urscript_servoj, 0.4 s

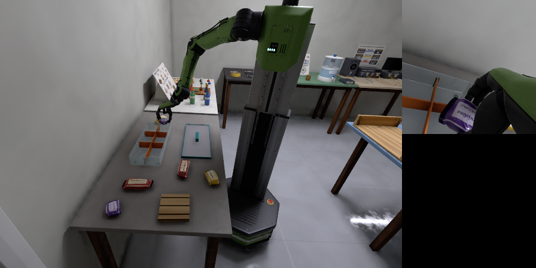R joints -53 60 97 -54 134, 163 -568 855, 10 -3 -99, 6 -100 4, 49, tips 14 14 124, 24 79 125, 6 78 125, -10 43 56. Torso joints 854. Base. Camera 1055 87 1433, -78 -35 -53, -43 90 5
servoj([-0.9296, 1.0390, 1.6937, -0.9371, 2.3470])
rq_move(124)
set_thumb([0.014, 0.014, 0.124])
set_index([0.024, 0.079, 0.125])
set_middle([0.006, 0.078, 0.125])
set_ring([-0.010, 0.043, 0.056])
set_torso([0.854])
set_base([0.000, 0.000, 0.0000])

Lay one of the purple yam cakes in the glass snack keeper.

servoj([-0.9394, 1.0455, 1.6963, -0.9336, 2.3589])
rq_move(163)
set_thumb([0.015, 0.026, 0.123])
set_index([0.023, 0.073, 0.124])
set_middle([0.006, 0.073, 0.124])
set_base([0.000, 0.000, 0.0753])
